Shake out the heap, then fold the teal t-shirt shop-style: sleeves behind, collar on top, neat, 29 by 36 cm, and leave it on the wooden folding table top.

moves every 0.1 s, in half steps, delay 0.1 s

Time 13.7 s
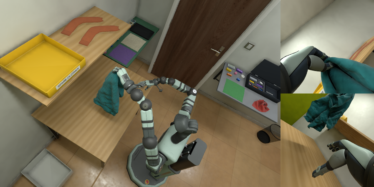C556 R567799455440579486423439483081t513490603i518589604m503590605r489590602e680782444 L503680404445550567532587462000t513470605i519458605m502459606r489462602e562726316

R499510499500490508500 L510446502514502512500
R500504497 L506470497
R500500497499498501500 L503488494503500503500
hold
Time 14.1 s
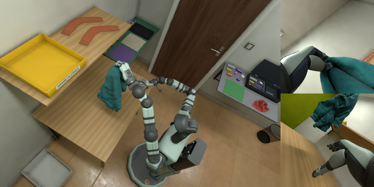C556 R567801456438577483426436480081t513490603i518589604m503590605r489590602e680783444 L505673405443543570527590466000t513470605i519458605m502459606r489462602e563729324

hold
hold
hold
R502496496
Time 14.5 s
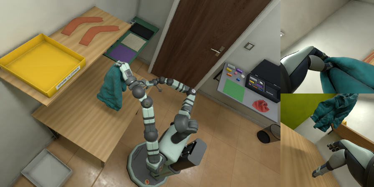C556 R567801456438576482426435480081t513490603i518589604m503590605r489590602e679783444 L505673405443543570527590467000t513470605i519458605m502459606r489462602e564729325

hold
hold
R502496496
hold
